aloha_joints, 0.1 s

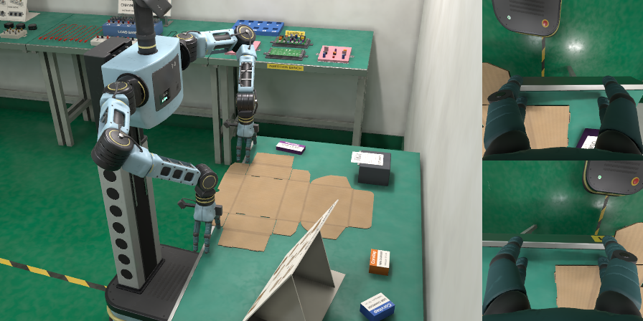R joints 89 68 -124 114 -109 61 135, 385 -315 19, 1 -5 -100, -12 99 -5, 112, tips 19 -66 131, 19 66 131, -19 66 131, -19 -66 131. L joints 85 63 -124 128 62 -65 -10, 318 237 19, -1 5 -100, -12 99 5, 112, tips 19 66 131, 19 -66 131, -19 -66 131, -19 66 131. Torso joints 753. Base. Camera 1017 -1606 1193, -31 79 -53, 94 35 -2
[1.480, 1.100, -2.156, 2.232, 1.079, -1.142, -0.182, 1.00, 0.019, 0.066, 0.131, 0.019, -0.066, 0.131, -0.019, -0.066, 0.131, -0.019, 0.066, 0.131, 1.560, 1.194, -2.162, 1.986, -1.897, 1.059, 2.348, 1.00, 0.019, -0.066, 0.131, 0.019, 0.066, 0.131, -0.019, 0.066, 0.131, -0.019, -0.066, 0.131, 0.753, 0.000, 0.000, 0.000]

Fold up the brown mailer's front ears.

[1.462, 1.093, -2.161, 2.220, 1.058, -1.124, -0.174, 1.00, 0.019, 0.066, 0.131, 0.019, -0.066, 0.131, -0.019, -0.066, 0.131, -0.019, 0.066, 0.131, 1.502, 1.190, -2.117, 1.966, -1.904, 1.058, 2.337, 1.00, 0.019, -0.066, 0.131, 0.019, 0.066, 0.131, -0.019, 0.066, 0.131, -0.019, -0.066, 0.131, 0.754, 0.000, 0.000, 0.000]
